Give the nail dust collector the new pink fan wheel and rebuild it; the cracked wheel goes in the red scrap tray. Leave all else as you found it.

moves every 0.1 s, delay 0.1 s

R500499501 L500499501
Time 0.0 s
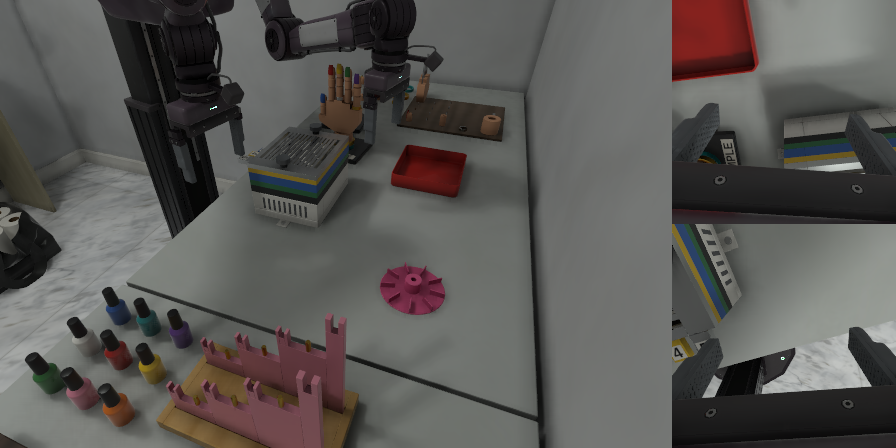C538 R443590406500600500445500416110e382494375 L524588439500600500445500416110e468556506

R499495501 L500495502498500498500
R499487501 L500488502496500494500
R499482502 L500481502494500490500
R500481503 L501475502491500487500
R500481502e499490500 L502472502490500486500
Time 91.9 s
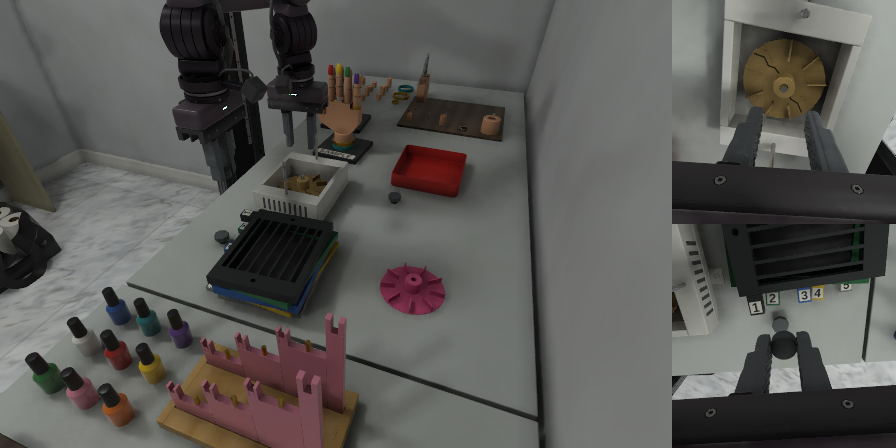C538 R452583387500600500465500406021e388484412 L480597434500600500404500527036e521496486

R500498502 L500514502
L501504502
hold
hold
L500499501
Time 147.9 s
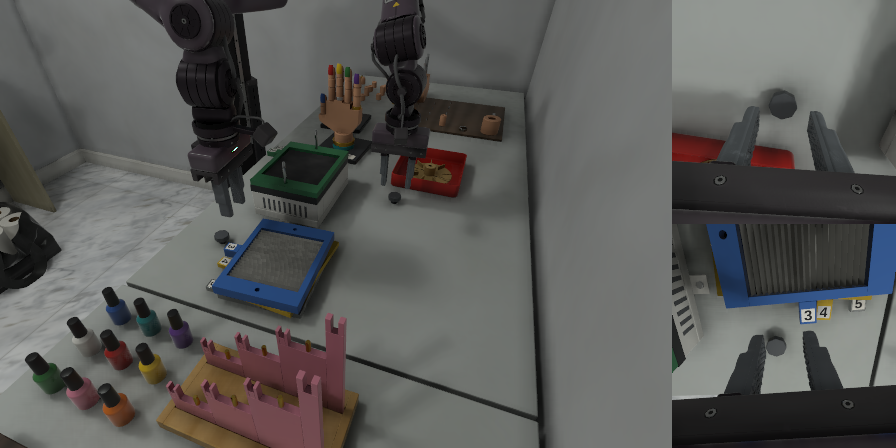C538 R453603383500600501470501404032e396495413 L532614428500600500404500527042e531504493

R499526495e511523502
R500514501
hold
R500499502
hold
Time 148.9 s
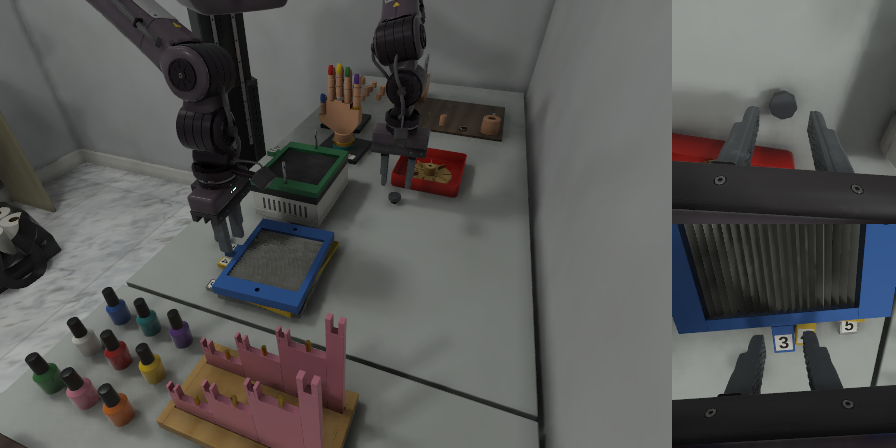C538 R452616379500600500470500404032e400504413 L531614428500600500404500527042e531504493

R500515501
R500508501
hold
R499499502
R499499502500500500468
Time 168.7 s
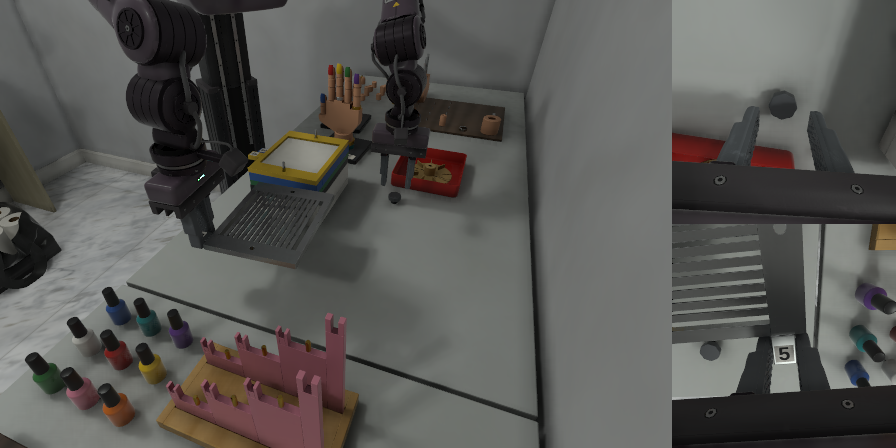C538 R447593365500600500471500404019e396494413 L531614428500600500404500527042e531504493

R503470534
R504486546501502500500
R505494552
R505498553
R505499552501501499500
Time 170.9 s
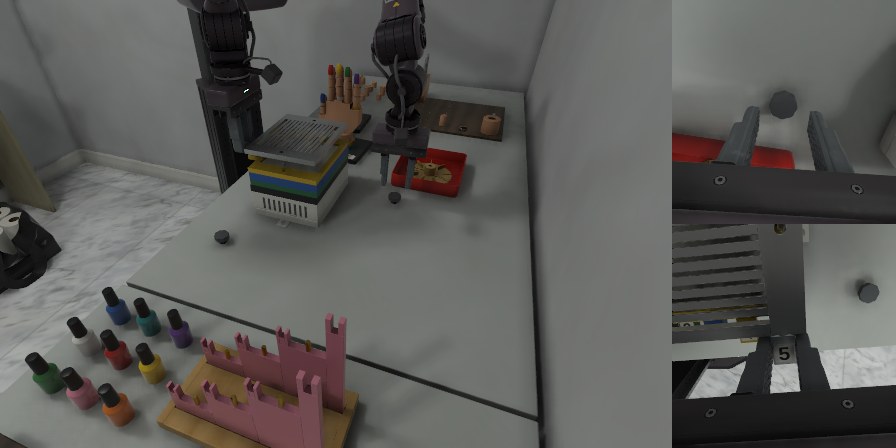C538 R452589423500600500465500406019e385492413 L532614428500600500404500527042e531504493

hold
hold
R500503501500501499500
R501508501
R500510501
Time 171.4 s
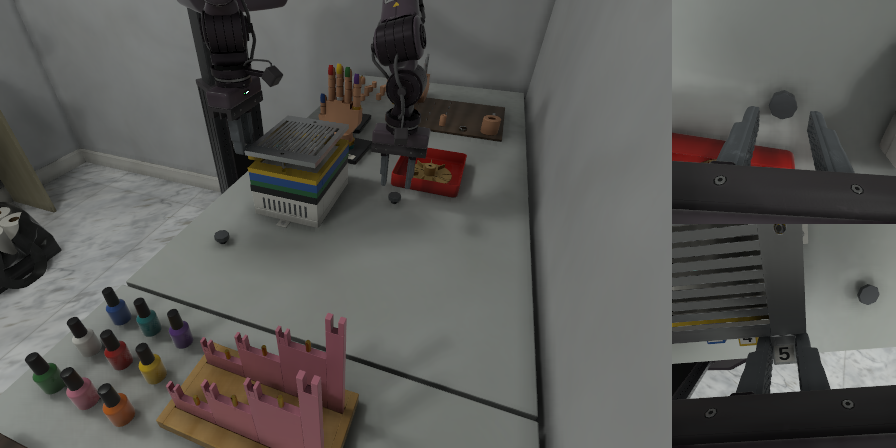C538 R453591423500600500465500406019e386493413 L531614428500600500404500527042e531504493

R500511502
R500511501
R500510501
R500505502
R499503502
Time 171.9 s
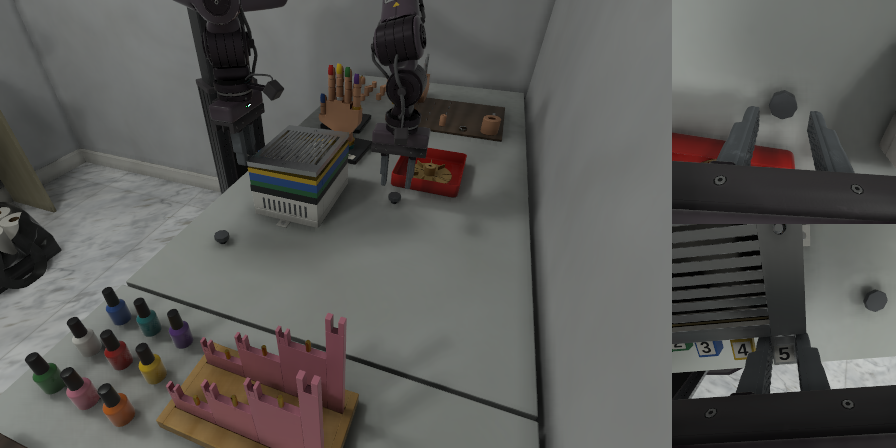C538 R453596423502600500465500406019e386495413 L531614428500600500404500527042e531504493

hold
hold
R500499501500500500513
hold
hold
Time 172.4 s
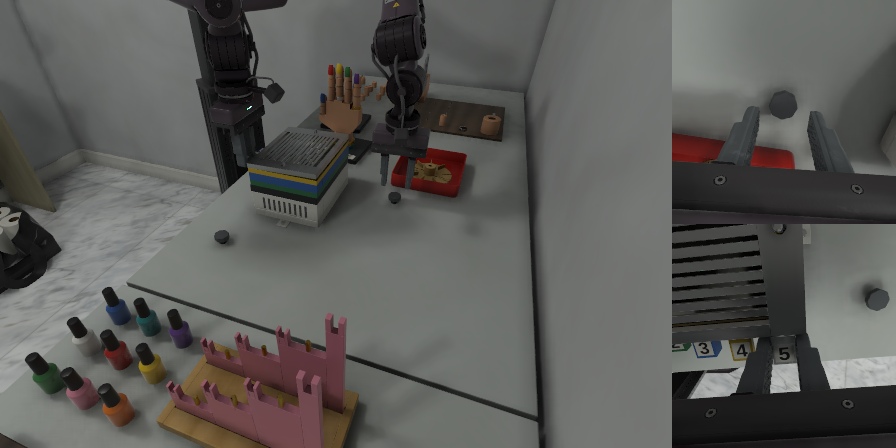C538 R453597423500600500465500406022e387496413 L531614428500600500404500527042e531504493

hold
R500498502
R500488502e501491500
R500479500500498500510
R498480495500491500500
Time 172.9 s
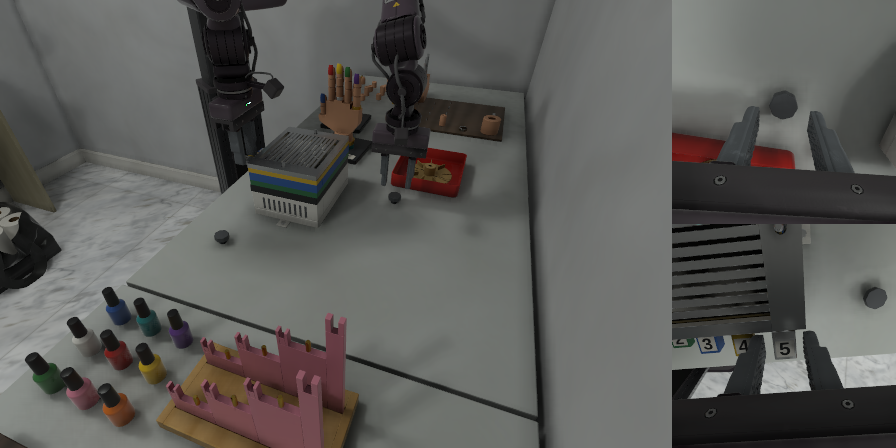C538 R453592423501600500466500406042e386492413 L532614428500600500404500527042e530504493

R495486489500483500500
R492491481500471500500
R490495474500461500500
R489496470499456500500e494490502
R489496470499454500500e497489502
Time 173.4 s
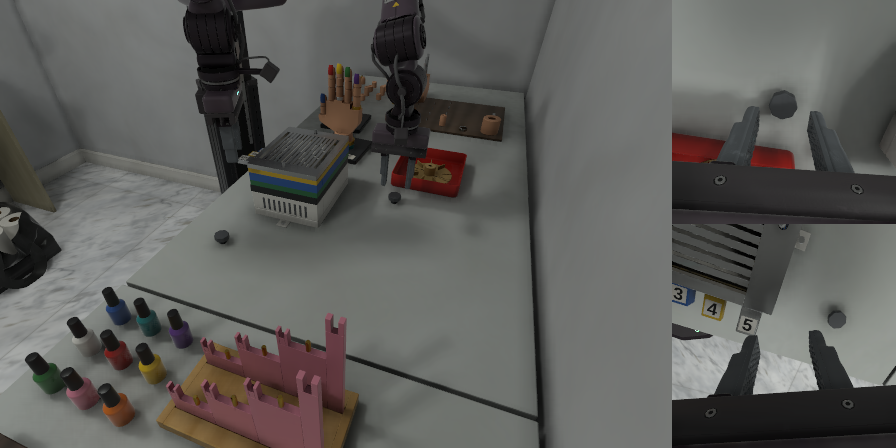C538 R449588411500600500524500403042e381488414 L531614428500600500404500527042e531504493

R489497471500453500500e499490502
R489501473500453500500
R491508477499453500500
R493515481499453500500
R495523487499453500500e508511497
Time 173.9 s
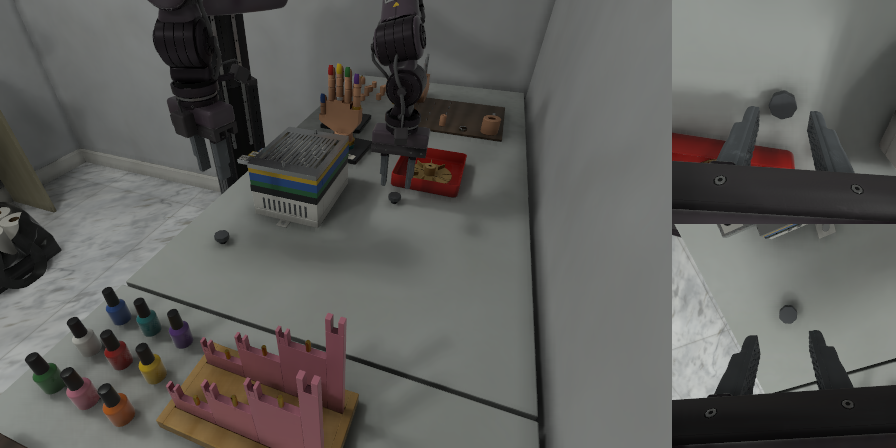C538 R443591397500600501590500457042e380485414 L531614428500600500404500527042e531504493

R497530492499453500500e509520496
R498538497500453500500e511524496
R499541500500455500500e514527497
R500535501499463500500
R501525501499473499500
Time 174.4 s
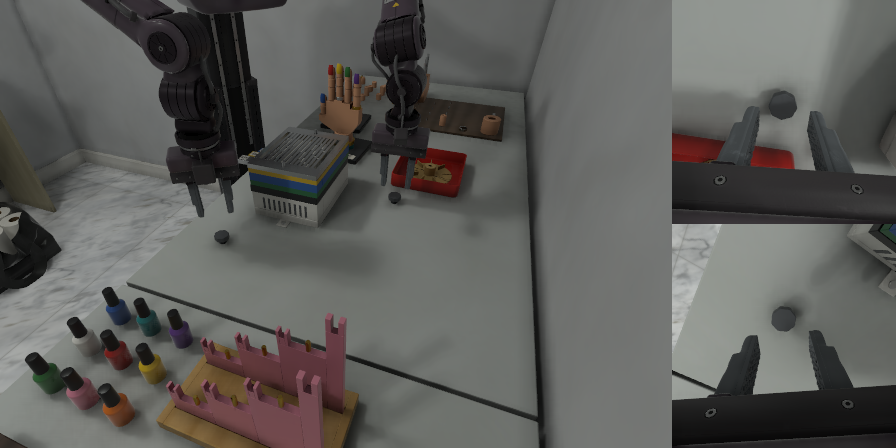C538 R442611394500600501593500538042e385496413 L531614428500600500404500527042e531504493

R500512502499486499500e506510499
R500503502500496500500
hold
hold
R499511502 L500511501
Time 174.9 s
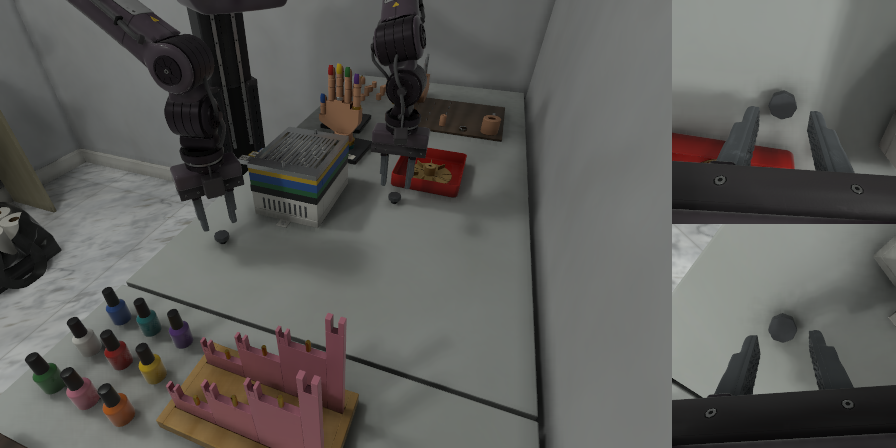C538 R442614394500600501587500549042e386498413 L531614428500600500404500527042e531504493

R499522502 L500523501e487525495
R499524502 L500525502
R499518501499500500500 L500519502
R499509502 L500509502
L500502502
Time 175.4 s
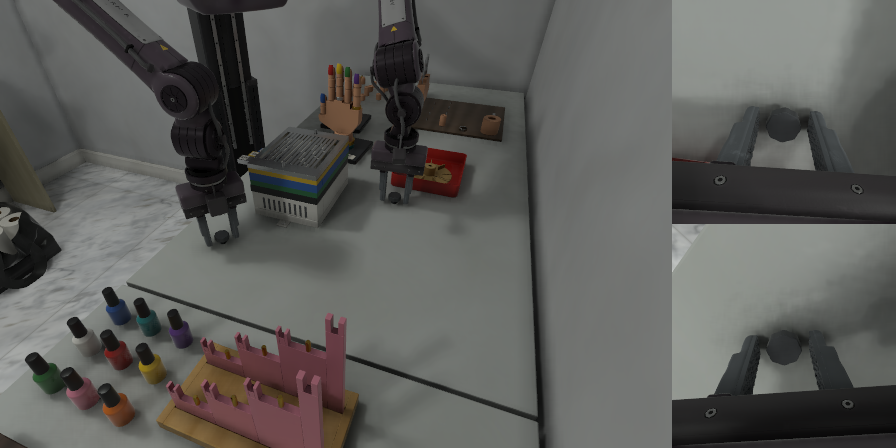C538 R442625394500600500587500549042e389504413 L531625428500600500404500527042e526513492

R500499502
R500499501500500500460 L500499502500500500460
R500499501500500500460 L500499502500500500460
R500499501500500500460 L500499502500500500460
hold
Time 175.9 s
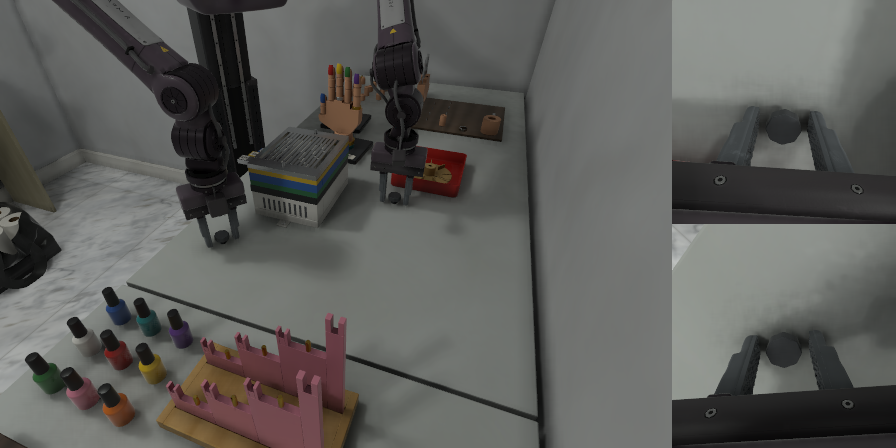C538 R442625394500600500587500549031e389504413 L532625428500600500404500527030e526513491

R500499501500500500469 L500499502500500500469
hold
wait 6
L500499503
hold
hold
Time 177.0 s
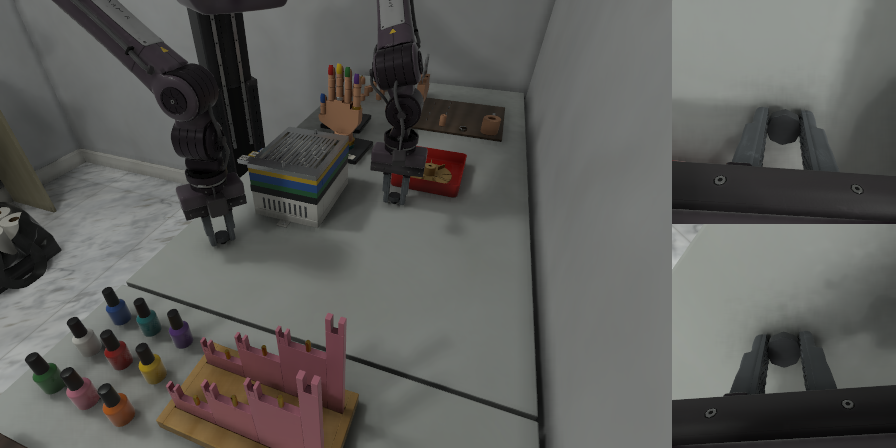C538 R442625394500600500587500549026e390504413 L532625428500600500404500527026e526513491

hold
R500486502500491500500e496497500 L500484503500498500500
R500470502500482500500e491489499 L500468503500496500500
R500457502500474500500 L500455502499494500500
R500449502500468500500 L499449503500492500500
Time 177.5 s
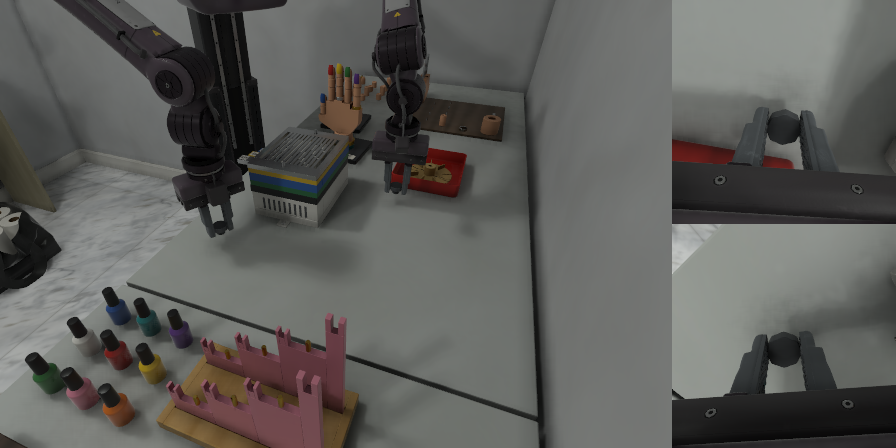C538 R442614394500600500573500569026e385499413 L531613428500600499402500522026e532505494

R502446502500464500500 L498444504500491500500
R505448504500462500500 L492446506500491501500
R510455508500459501500e502479502 L481454512501490501500e510476508
R516463512500456501500 L469463518501489500500e508479509
R524475517500454500500 L460477523500489500500e504483506
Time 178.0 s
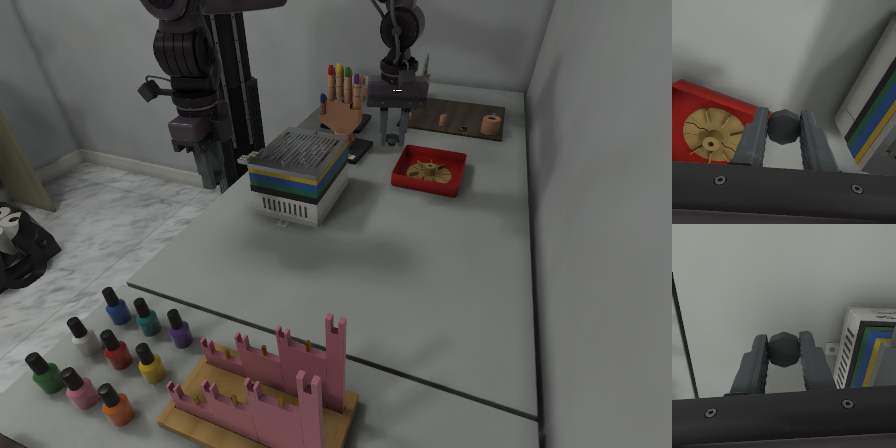C538 R446588397500600500506500600026e382484414 L523587433500600500400500503026e540491501

R529484520500454500500 L454489526500489500500e502489504
R533493523500454500500 L452497528501490501500e500500500
R536497524500454500500 L452499527500490501500e496498496
R536499524500456500500 L454500526500490500500e493494493
R532500523500459500500 L457501525500492500500e493499492
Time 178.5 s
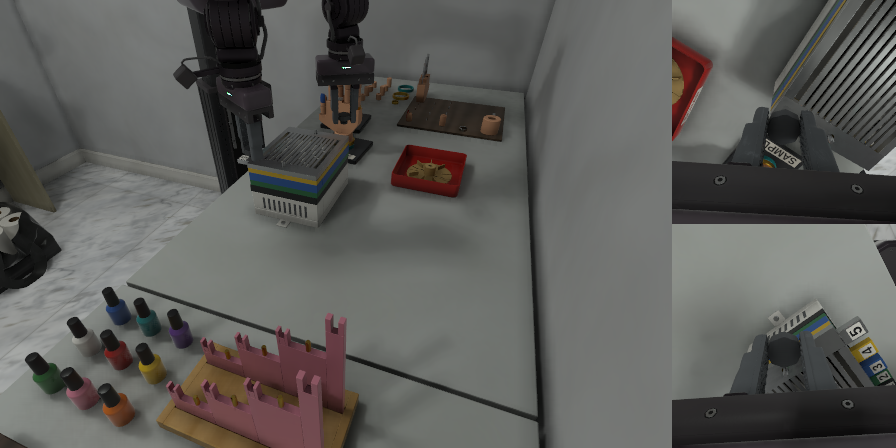C538 R464584409500600500427500569026e399478415 L498584447501600499401501483026e539487501

R525501519500467500500 L467501518500494501500e494504493
R517504513500477500500 L478504512500496501500
R510509507500488499500 L489510507501497500500
R504513503500495499500 L495513503
R500510501 L498509501500500500500
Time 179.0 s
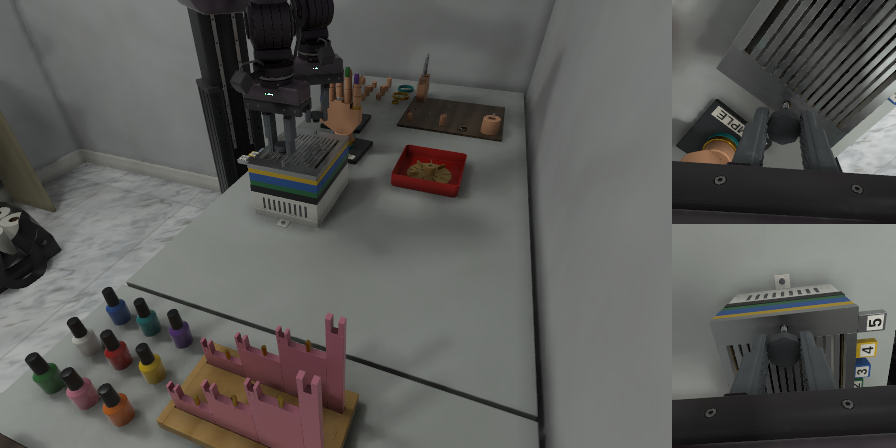C538 R473588415500600500407500536026e409478417 L487588452500600500403500476026e537490498

hold
R499499502 L500500502
hold
hold
hold
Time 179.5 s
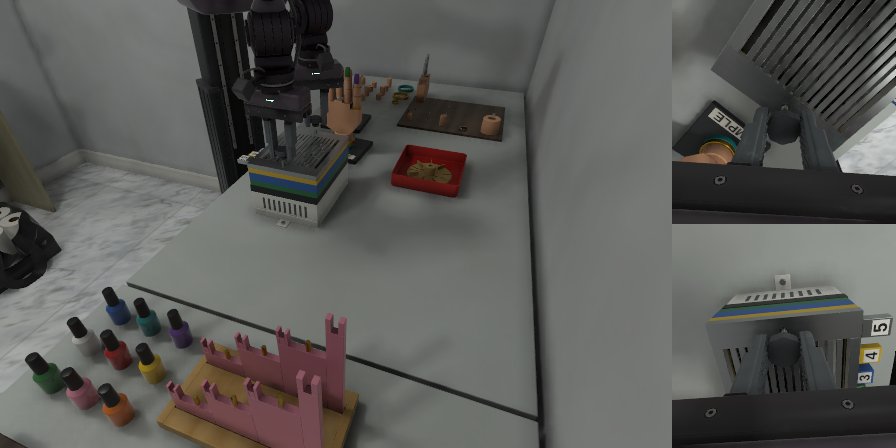C538 R473589415500600500407500536026e409479417 L487589452500600500403500477026e537490498

L500499500
L500499499
hold
hold
hold
R500503501 L500504501
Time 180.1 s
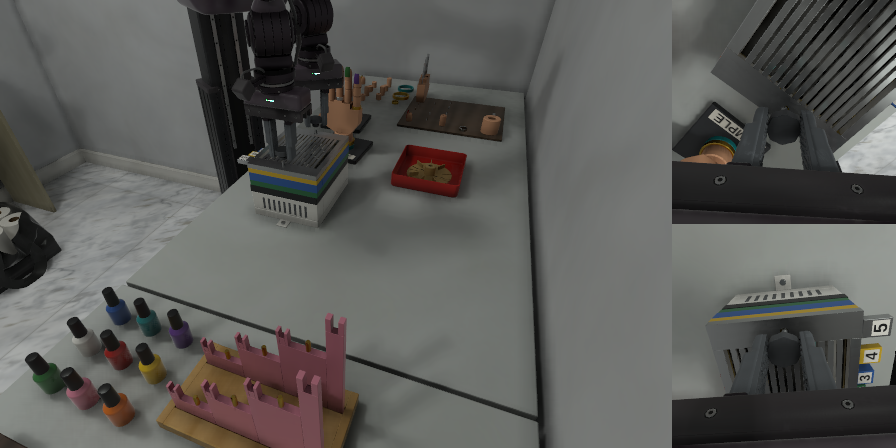C538 R473589415500600500407500536026e409479417 L487589452500600500403500477026e537490498

R500507501 L500507501
R499508501 L499508501
R499506501 L499507501
R499504502 L500504502
R500501502 L500501501
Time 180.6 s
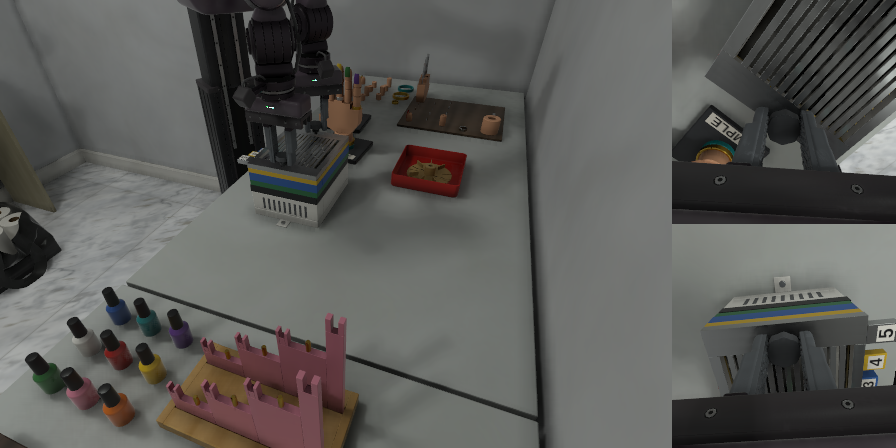C538 R473592414500600500407500536026e410481416 L487592452500600500403500477026e536492497

hold
hold
R500501502500523500500 L500501501500523500500e496493497
R500501502500546500500 L500501501500546500500
R500501502500555500500 L500501501500555500500
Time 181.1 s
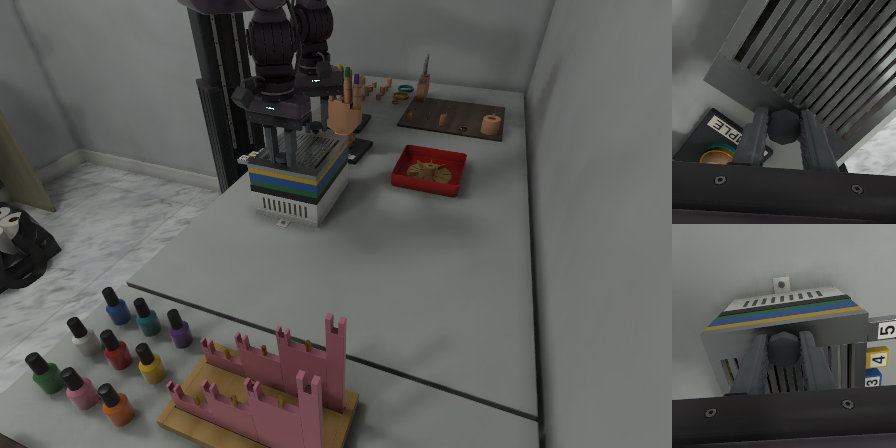C538 R473592414500600500418500557026e409484416 L487592452500600500400500500026e535490496

R500501502500556500500 L500501501500556500500e492485495
R500501502500556500500 L501501501500556500500
R500501502500555500500 L501501501500555500500
R500501501500555500500 L501501501500555500500e491485496
R500501501500556500500 L501501501500556500500
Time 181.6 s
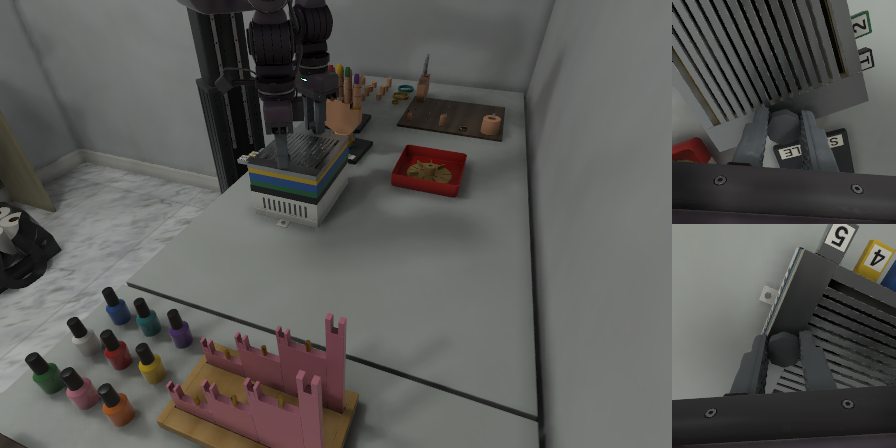C538 R473592415500600500507500600026e406491414 L487592452500600500449500586026e531481495

R500501501500556500500 L502501500500556500500e488484495
R500501501500556500500 L502501500500556500500
R500501501500556500500e500506500 L502501500500556500500
R500501501500556500500e501501500 L502501499500555500500e492493497
R500501501500555500500e502499500 L502501499500555500500e494497497
